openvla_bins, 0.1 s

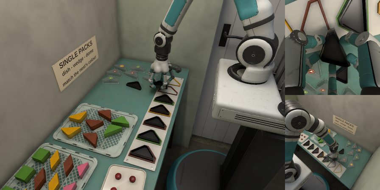R 94 -63 1042, 0 78 62, -100 -1 1, 59, tips 0 -36 146, 33 -10 146, 24 31 147, -22 30 146, -35 -12 146. Base. Camera 662, 0 -78 -62

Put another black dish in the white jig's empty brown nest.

141 129 132 128 128 128 71 128 128 128 128 128 128 128 128 128 128 128 128 128 128 128 128 128 128
